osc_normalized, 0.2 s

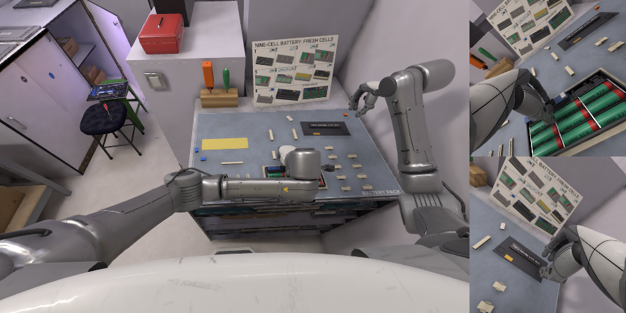R 626 -492 185, 0 0 -100, 100 0 0, 21, tips 16 32 134, 25 69 135, 6 69 136, -11 43 71. L 465 -222 50, -2 -2 -100, -100 0 2, 0, tips 18 -41 122, 19 -64 124, 7 -48 68, -11 -46 60. Base. Camera 125 -7 661, 55 -2 -84, -4 -100 0

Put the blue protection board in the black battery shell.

[0.000, 0.000, 0.000, 0.000, 0.000, 0.000, 0.59, 0.000, 0.000, 0.000, 0.000, 0.000, 0.000, 0.000, 0.000, 0.000, 0.000, 0.000, 0.000, -0.007, -0.002, -0.020, -0.006, 0.001, 0.021, 1.00, 0.000, 0.000, 0.000, 0.000, 0.000, 0.000, 0.000, 0.000, 0.000, 0.000, 0.000, 0.000, 0.000, 0.000, 0.000]
